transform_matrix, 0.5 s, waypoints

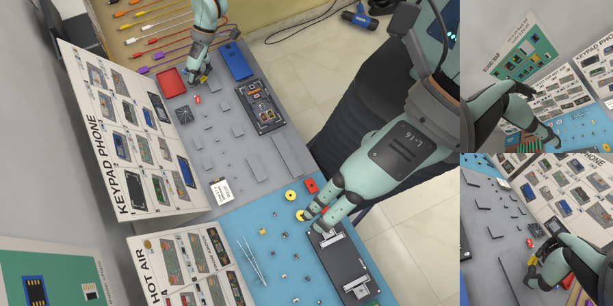R 324 -474 25, -2 16 -99, 99 10 0, 10, tips 14 23 90, 15 54 91, 6 36 60. L 471 -29 463, 0 0 -100, -100 0 0, 81, tips 13 10 103, 18 -89 104, 3 -90 105. Base. Camera 614 -52 799, -23 -25 -94, -71 70 -1
right matrix: -0.100 0.995 -0.016 0.324 0.982 0.101 0.162 -0.474 0.162 0.001 -0.987 0.025; gripper: 0.010; thumb: 0.014 0.023 0.090; index: 0.015 0.054 0.091; middle: 0.006 0.036 0.060
left matrix: 0.001 -1.000 -0.004 0.471 -1.000 -0.001 -0.001 -0.029 0.001 0.004 -1.000 0.463; gripper: 0.081; thumb: 0.013 0.010 0.103; index: 0.018 -0.089 0.104; middle: 0.003 -0.090 0.105
base: 0.000 0.000 0.000

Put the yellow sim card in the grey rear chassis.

right matrix: 0.135 0.991 0.022 0.318 0.978 -0.137 0.156 -0.471 0.157 0.000 -0.988 0.023; thumb: 0.014 0.022 0.090; index: 0.014 0.054 0.091
left matrix: 0.001 -1.000 -0.001 0.471 -1.000 -0.001 0.001 -0.029 -0.001 0.001 -1.000 0.463
base: 0.000 -0.001 0.001
